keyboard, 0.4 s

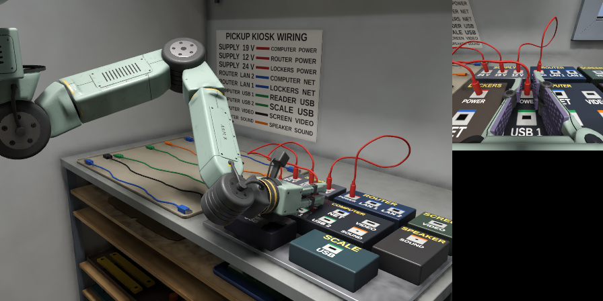R 178 327 809, 72 21 66, 68 0 -74, 19. Base. Camera 1207, 0 28 96, 100 1 0

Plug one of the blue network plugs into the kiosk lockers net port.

> a4 r3 s4 k1 j1 z3
